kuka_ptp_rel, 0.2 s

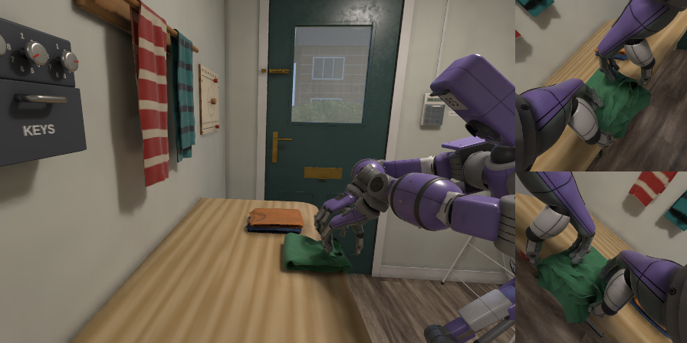R joints 105 41 -76 116 42 -73 62, 555 -60 65, 11 6 -99, 96 24 12, 56, tips 15 11 124, 21 83 125, 4 83 125, -13 83 121. L joints 123 38 -93 109 64 -63 53, 544 43 63, -6 -1 -100, -91 42 5, 58, tips 15 -10 124, 21 -83 125, 4 -83 125, -13 -84 122. Torso joints 337. Base. Camera 760 788 449, 5 -98 -21, -100 -6 2

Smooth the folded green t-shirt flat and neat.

R: PTP_REL {A1 -1.79, A2 0.50, A3 -0.44, A4 1.73, A5 -4.31, A6 0.03, A7 3.00}
R: GRIP(56.1)
L: PTP_REL {A1 -0.30, A2 0.28, A3 -0.11, A4 0.62, A5 -0.69, A6 0.05, A7 0.58}
L: GRIP(58.1)
